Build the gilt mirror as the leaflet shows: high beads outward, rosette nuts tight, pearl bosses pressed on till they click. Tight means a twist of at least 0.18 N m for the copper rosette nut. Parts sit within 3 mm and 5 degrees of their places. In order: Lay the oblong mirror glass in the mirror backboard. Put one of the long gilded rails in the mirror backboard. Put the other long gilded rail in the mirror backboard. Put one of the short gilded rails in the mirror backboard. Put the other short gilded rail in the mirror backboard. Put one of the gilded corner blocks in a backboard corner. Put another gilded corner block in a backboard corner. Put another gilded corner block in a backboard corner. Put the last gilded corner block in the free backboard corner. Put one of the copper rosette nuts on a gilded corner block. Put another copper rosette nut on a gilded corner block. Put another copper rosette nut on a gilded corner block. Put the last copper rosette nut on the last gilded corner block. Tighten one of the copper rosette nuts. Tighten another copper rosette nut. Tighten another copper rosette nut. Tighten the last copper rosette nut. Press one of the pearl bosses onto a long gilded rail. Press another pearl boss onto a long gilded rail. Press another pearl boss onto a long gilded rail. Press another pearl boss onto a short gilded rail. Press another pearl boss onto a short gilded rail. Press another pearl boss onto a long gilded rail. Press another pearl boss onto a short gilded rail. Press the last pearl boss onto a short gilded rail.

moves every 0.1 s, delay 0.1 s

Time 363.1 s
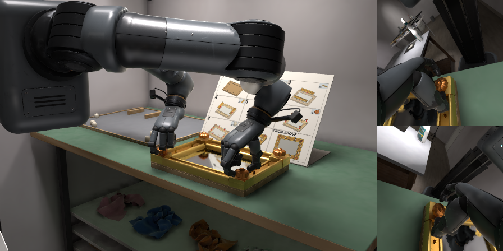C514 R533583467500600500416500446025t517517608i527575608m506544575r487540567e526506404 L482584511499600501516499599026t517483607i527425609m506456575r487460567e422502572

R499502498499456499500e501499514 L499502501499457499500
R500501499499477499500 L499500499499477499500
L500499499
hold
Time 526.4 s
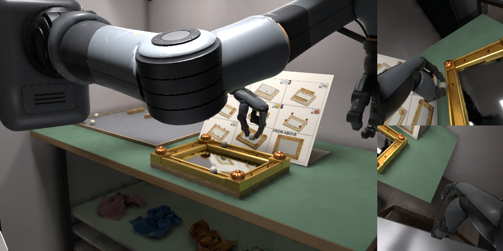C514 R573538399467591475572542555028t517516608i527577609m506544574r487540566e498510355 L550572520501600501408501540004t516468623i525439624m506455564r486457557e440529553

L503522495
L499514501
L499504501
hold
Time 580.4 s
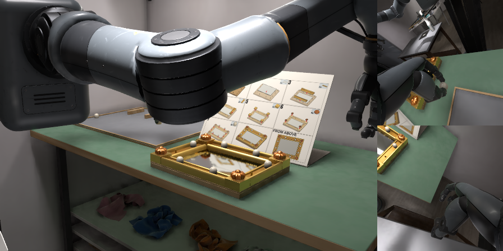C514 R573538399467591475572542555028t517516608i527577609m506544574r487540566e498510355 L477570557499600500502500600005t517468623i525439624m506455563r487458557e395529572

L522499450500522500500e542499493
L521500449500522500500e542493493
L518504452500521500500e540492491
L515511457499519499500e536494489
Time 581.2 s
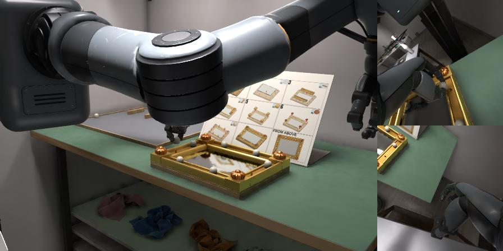C514 R573538399467591475572542555028t517516608i527577609m506544574r487540566e498510355 L492577522499600501554500584005t517468623i525439624m506455563r487458557e425530563

hold
hold
hold
L500501501
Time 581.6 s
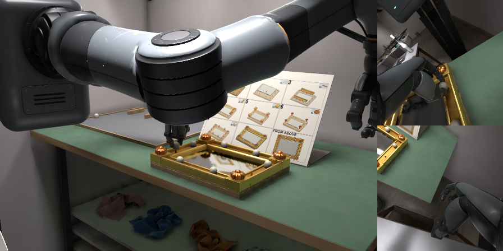C514 R573538399467591475572542555028t517516608i527577609m506544574r487540566e498510355 L492580522499600501553500585005t517468623i525439624m506455563r487458557e424531563

L499503502
L499504502
L500503501
L500503500501501500500
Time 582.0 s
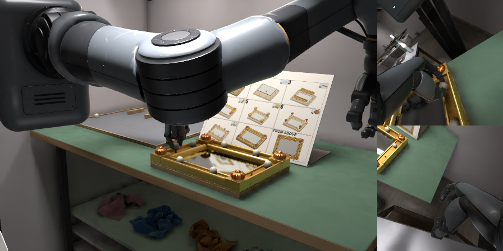C514 R573538399467591475572542555028t517516608i527577609m506544574r487540566e498510355 L491581523499600501553500585005t517468623i525439624m506455563r487458557e424531563

L500503500
L500502500500500500500
L500502500
L500503500
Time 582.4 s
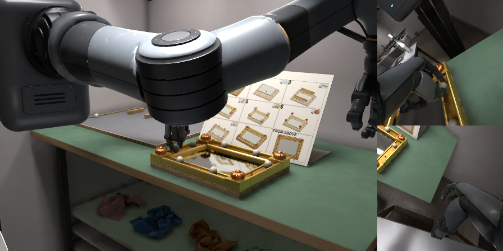C514 R573538399467591475572542555028t517516608i527577609m506544574r487540566e498510355 L492582523499600501554499584005t517468623i525439624m506455563r487458557e424531563

L500503500
L500503500
L500503500
L500503500
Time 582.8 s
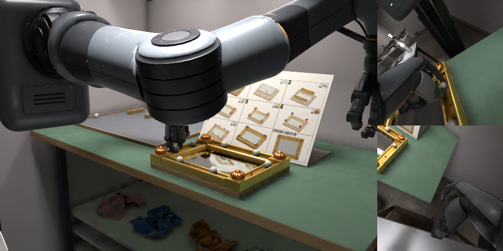C514 R573538399467591475572542555028t517516608i527577609m506544574r487540566e498510355 L492583523499600501554499584005t517468623i525439624m506455563r487458557e424532563

L500500500
hold
hold
hold
hold
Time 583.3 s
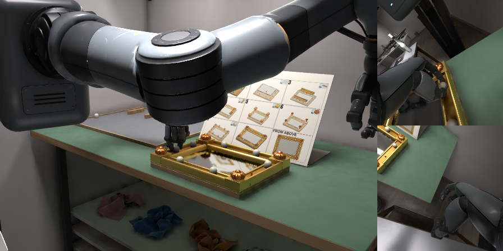C514 R573538399467591475572542555028t517516608i527577609m506544574r487540566e498510355 L492583523499600501554499584005t517468623i525439624m506455563r487458557e424532563

hold
L500501500t503488497i499512496
L500502500t504480493i499520492m500500501
L500504500t504476491i498524489
L500505500
L500506500t505476491r500499499
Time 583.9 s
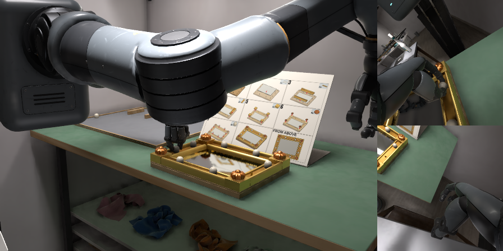C514 R573538399467591475572542555028t517516608i527577609m506544574r487540566e498510355 L491583523499600501554499584004t516467623i525440624m506455564r487458557e424532563

L500507500i498523490m500500499
hold
Lt506478492
Li498522491
hold
Lt505479492i498521491
Lt505480493i498520491
Lt505485495i499515494
L500504500t502495499i500505499
L500502500t500501500i500499500
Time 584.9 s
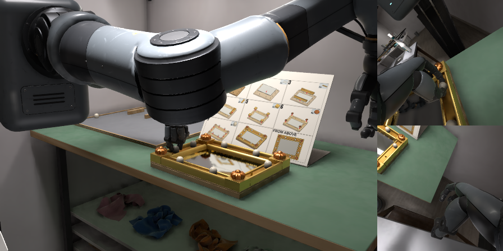C514 R573538399467591475572542555028t517516608i527577609m506544574r487540566e498510355 L491584523499600501554499584005t516468623i525440624m506455563r486457556e424532562

Li500499500
L500500501t500501500i500498500
L500488501t500502500i500498500
L500476502500499500500t500505500i500495500m500500502r500501502
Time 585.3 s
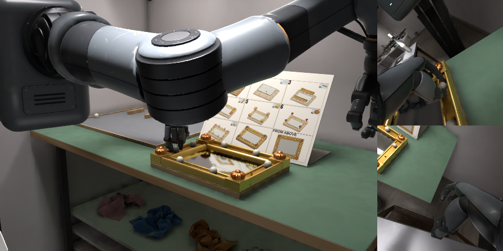C514 R573538399467591475572542555028t517516608i527577609m506544574r487540566e498510355 L491583523499600501554500584008t516470623i525437625m506455563r486457556e424532563

L498471511500493500500t501505500i501495500m500501505r500501505
L496473522500486500500m500500506r500501505
L494484533499480500500i500498500m500500506r500501505
L491495540499475501500m500500506r500501505
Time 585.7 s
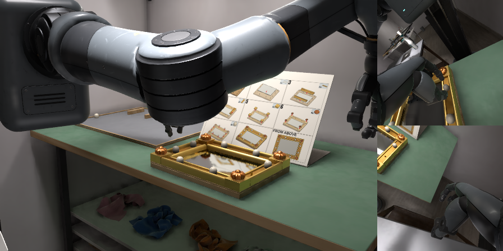C514 R573538399466591475572542555028t517516608i527577609m506544574r487540566e498510355 L490571531499600501536500593015t517475623i525432625m506455570r487458562e417527568

L490500543500473501500m500501505r500501504
L489500543500473500500r500501503e463492511
L487500543500473500500e463489510
L486500544500474500500
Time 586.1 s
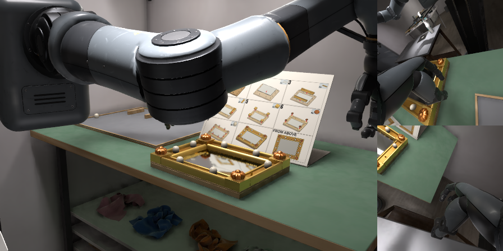C514 R573538399467591475572542555028t517516608i527577609m506544574r487540566e498510355 L486571548499600500500500600015t517475623i525432625m506456574r487460566e405525572

L485501544499474500500
L483501545499473500500
L481501545500473500500
L480500544500473500500
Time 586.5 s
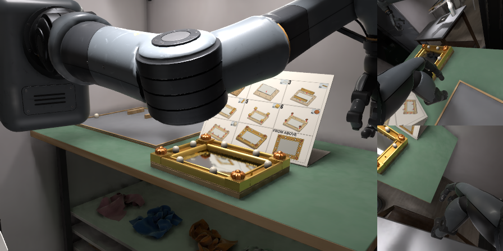C514 R573538399466591475572542555028t517516608i527577609m506544574r487540566e498510355 L479571568499600499460501592015t517475623i525432625m506456574r487460566e389521574

L479500543500473500500e468483498
L478501544500473500500e470480497
L476501544500473500500
L474501544500474500500
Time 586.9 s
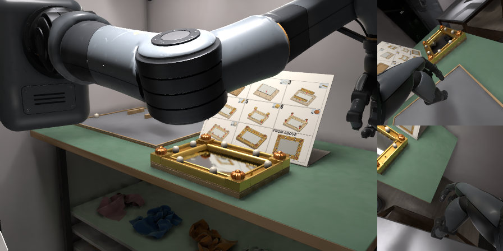C514 R573538399467591475572542555028t517516608i527577609m506544574r487540566e498510355 L469571588500600498426502567015t517475623i525432625m506456575r487460566e374514574

L473501543500474500500
L472501542501473501500
L470500542501473501500e482475494
L469500541500473500500e485474493
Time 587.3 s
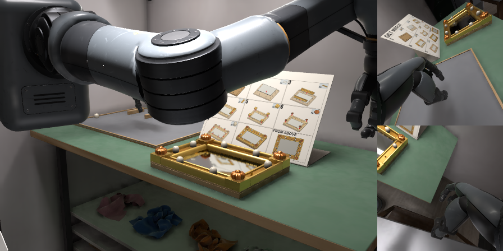C514 R573538399467591475572542555028t517516608i527577609m506544574r487540566e498510355 L457571607501600499405501532015t517475623i525432625m506456575r487460566e364506571

L467501540500473500500e489475494
L466501540500473500500
L464501539500473500500
L463501538501474500500
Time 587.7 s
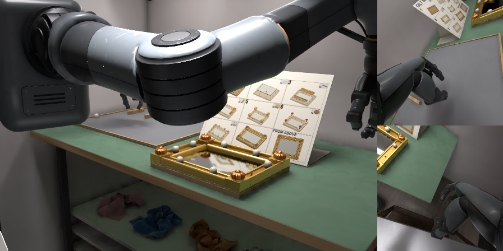C514 R573538399467591475572542555028t517516608i527577609m506544574r487540566e498510355 L442571625502600499400502490015t517475623i525432625m506456575r487460566e358495568

L462501537501473501500
L461501536500473501500
L459501536500473501500
L458501534501473501500
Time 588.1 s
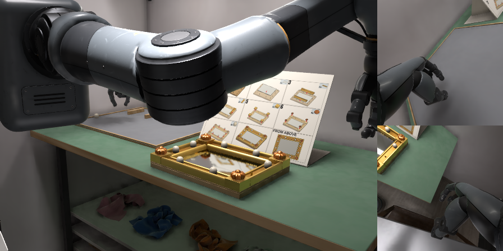C514 R573538399467591475572542555028t517516608i527577609m506544574r487540566e498510355 L425571642502600500413502451015t517475623i525432625m506456575r487460566e357487566

L457501532501473501500
L456503531501473501500
L456509529501474501500
L459515525500477500500
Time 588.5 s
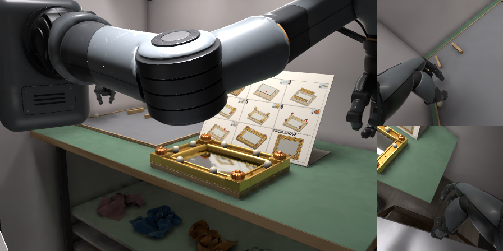C514 R573538399467591475572542555028t517516608i527577609m506544574r487540566e498510355 L406572657501600502440502420015t517475623i525432625m506456575r487460566e357484565

L471521517500484500500
L485522509501491501500
L494514504501496501500
L499505500
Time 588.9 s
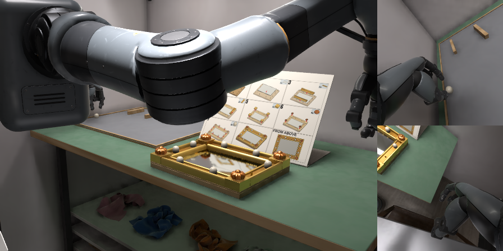C514 R573538399467591475572542555028t517516608i527577609m506544574r487540566e498510355 L395580663501600502458502409015t517475623i525432625m506456575r487460566e355492566

hold
hold
L500504500
L501508500
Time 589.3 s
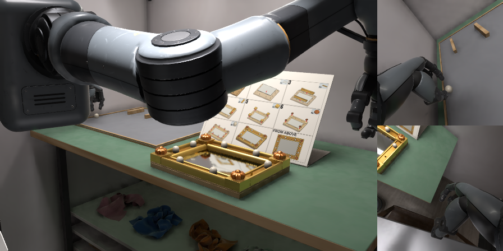C514 R573538399467591475572542555028t517516608i527577609m506544574r487540566e498510355 L395580663501600502458503409015t517475623i525432625m506456575r487460566e355493566

L501512500
L500513500
L500511500
L500509500
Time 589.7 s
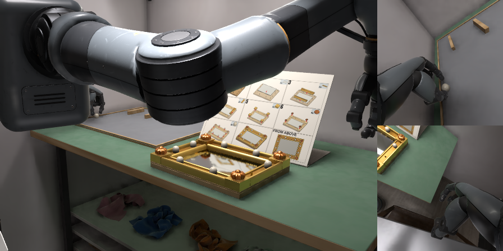C514 R573538399467591475572542555028t517516608i527577609m506544574r487540566e498510355 L395585663501600502458502409015t517475623i525432625m506456575r487460566e355497566

L500506500
L500504499
hold
L499501500
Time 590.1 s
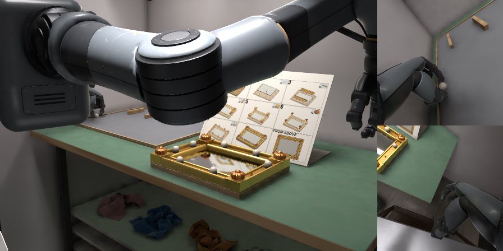C514 R573538399467591475572542555028t517516608i527577609m506544574r487540566e498510355 L395588663501600502458502409015t517475623i525432625m506456575r487460566e355499566

hold
hold
Lt500499500i500502500
Lt500493500i499507500
Lt500499500i500502500
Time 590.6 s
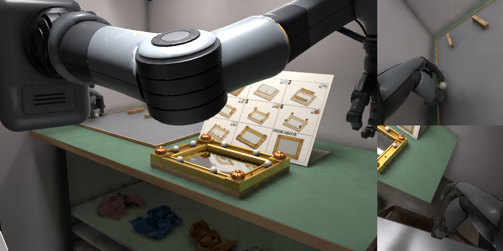C514 R573538399467591475572542555028t517516608i527577609m506544574r487540566e498510355 L395588663501600502458502409014t517475623i525433625m506456575r487460566e355499566

Lt501495499i500504499m500500499r500500499
Lt500498500i500503500m500500501r500500501
Lm500500501
Lt500502500i500499500r500500501
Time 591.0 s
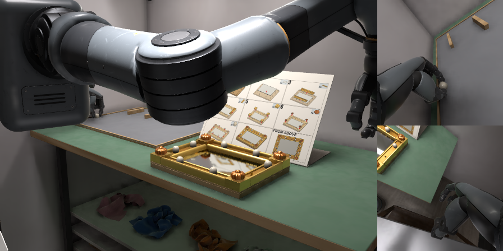C514 R573538399467591475572542555028t517516608i527577609m506544574r487540566e498510355 L395588663501600502458502409007t517471623i525437625m506456575r487460567e355499566

Lt501498500i500502499m500500499r500500499
Lt501494499i500506498m500500497r500500497
Lt501490498i499509497
Lm500500497r500500497
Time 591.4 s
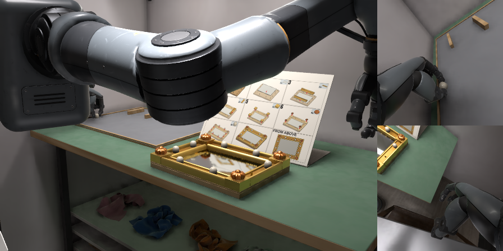C514 R573538399467591475572542555028t517516608i527577609m506544574r487540566e498510355 L395588663501600502458502409006t517470623i525438624m506456573r487460565e355499566

Li499508498m500500497r500500497
Lm500500497r500500497
L500500500m500500497r500500497
L500498500t501491498i499509497m500500497r500500497
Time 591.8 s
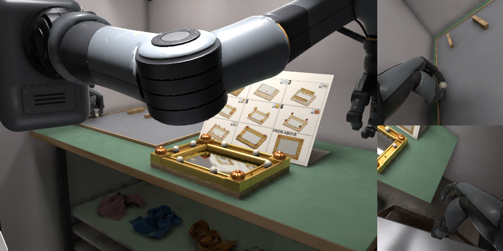C514 R573538399467591475572542555028t517516608i527577609m506544574r487540566e498510355 L395588663501600502458503409005t516469623i525439624m506456569r487460561e355499566

L500488500
L501475500t502491498m500500497r500499498
L508464497
L517460493
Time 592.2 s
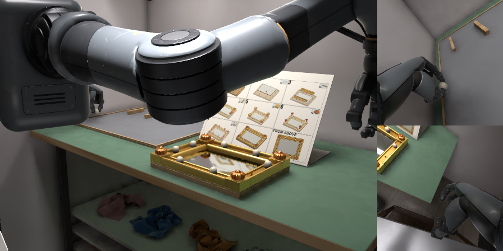C514 R573538399467591475572542555028t517516608i527577609m506544574r487540566e498510355 L395581663501600503458503409005t516469623i525439624m506456566r487459558e355494566

L530469487500501500500m500499498r500499498
L542482482
L547492479
L547497478500501500500
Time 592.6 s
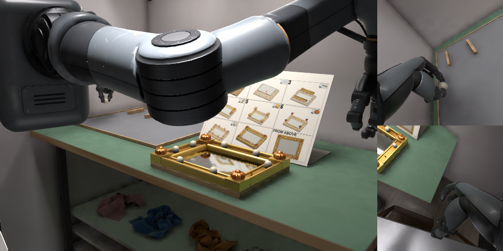C514 R573538399467591475572542555028t517516608i527577609m506544574r487540566e498510355 L410569656501600503458503409005t516469623i525439624m506455564r487458557e357483564

L546499476
L546499475500501500500
L546499473
L545500472500501499500
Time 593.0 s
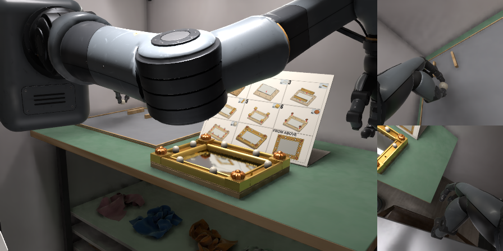C514 R573538399467591475572542555028t517516608i527577609m506544574r487540566e498510355 L431569645500600503457503410005t516469623i525439624m506455564r487458556e357488566

L544500471500502499500
L543500470
L543500468
L542500467500501500500t503491498i499509497r500499500
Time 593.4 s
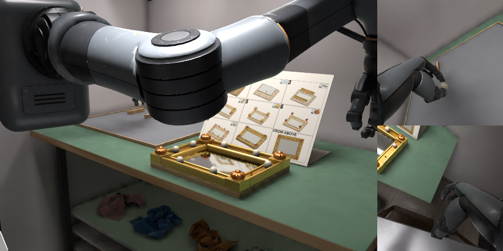C514 R573538399467591475572542555028t517516608i527577609m506544574r487540566e498510355 L451569632501600503455503411005t516469623i525439624m506455564r487458556e359499568

L541500466500502500500
L540499465
L539500465
L538500464499501500500
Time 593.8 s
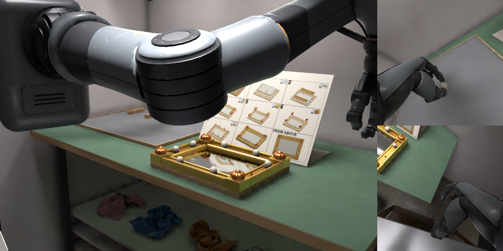C514 R573538399467591475572542555028t517516608i527577609m506544574r487540566e498510355 L469569617501600503454503411005t517469623i525439624m506455564r486457556e367512571

L537500462
L536500461500502500500e529519502
L535500461e531516501
L534499460e533517499
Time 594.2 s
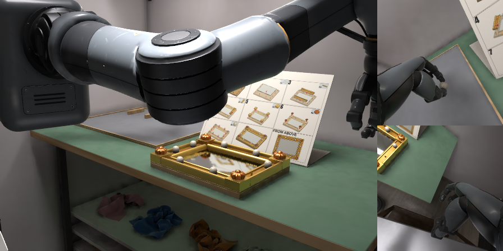C514 R573538399467591475572542555028t517516608i527577609m506544574r487540566e498510355 L485569600501600502452503412005t517469623i525439624m506455564r486457556e379522573

L533500459500501500500e535517497
L533500458e535515496
L532500457500501500500e536513494
L530499457
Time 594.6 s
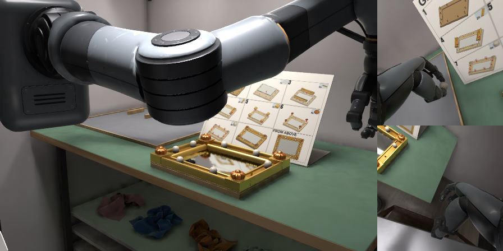C514 R573538399467591475572542555028t517516608i527577609m506544574r487540566e498510355 L500569581501600503451503413005t517469623i525439624m506455564r486457556e395529572

L528499456500501500500
L527500455
L527500454500501499500
L526500454e535505484
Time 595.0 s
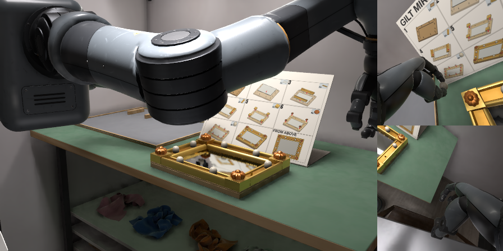C514 R573538399467591475572542555028t517516608i527577609m506544574r487540566e498510355 L513569562502600503451503413005t517469623i525439624m506455564r486457556e411534567

L524500453499501500500e535503483
L523500453e535503480
L522500452500502500500
L521499451
